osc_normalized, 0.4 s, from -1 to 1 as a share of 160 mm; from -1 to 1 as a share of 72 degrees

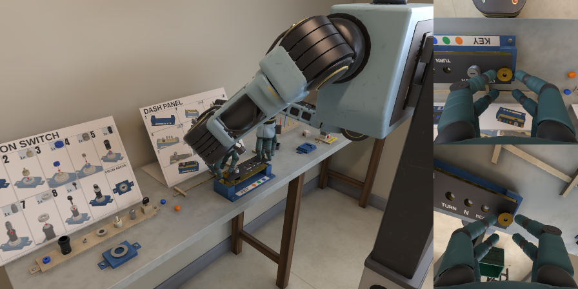R 418 -154 907, -6 -3 -100, 36 -93 0, 27, tips 18 -22 131, 19 22 131, -19 19 130, -19 -19 130. L 456 50 907, 6 -1 -100, 2 100 0, 27, tips 18 22 131, 19 -22 131, -19 -19 130, -19 19 130. Base. Camera -182 717 1454, 63 -64 -44, -71 -71 1

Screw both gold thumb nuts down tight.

[0.073, -0.050, 0.001, 0.003, -0.004, 0.660, 0.49, 0.000, -0.006, 0.000, 0.000, 0.000, 0.000, 0.000, 0.006, 0.001, 0.000, 0.000, 0.000, -0.051, 0.071, 0.004, 0.001, 0.000, 0.661, 0.48, 0.000, 0.000, 0.000, 0.000, -0.007, 0.003, 0.000, -0.007, 0.005, 0.000, 0.009, 0.006, 0.000, 0.000, 0.000]
